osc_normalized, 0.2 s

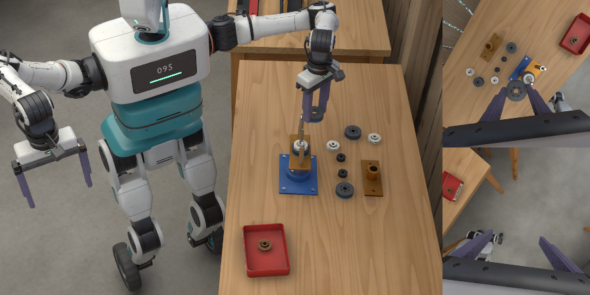R 472 -407 1193, 0 0 -100, 0 -100 0, 128. L 396 365 1055, 0 1 -100, 23 -97 -1, 55. Camera 1532 -491 2301, -64 31 -70, 45 89 -2

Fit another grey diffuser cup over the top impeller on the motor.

[0.000, 0.000, 0.000, 0.000, 0.000, 0.000, -1.00, 0.051, -0.201, 0.000, 0.000, 0.000, 0.000, 0.30]
